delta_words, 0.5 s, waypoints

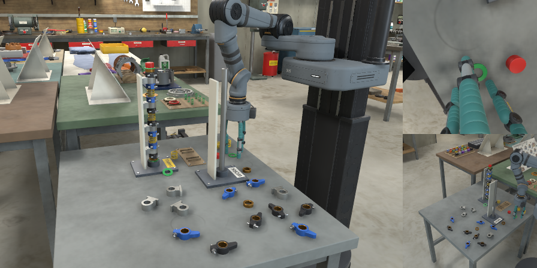R 140 515 1237, 1 100 1, -71 1 -71, 57. Base. Camera 529, 0 34 94, 100 -1 0

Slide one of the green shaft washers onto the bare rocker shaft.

R right 0 tipaway 0 close 16
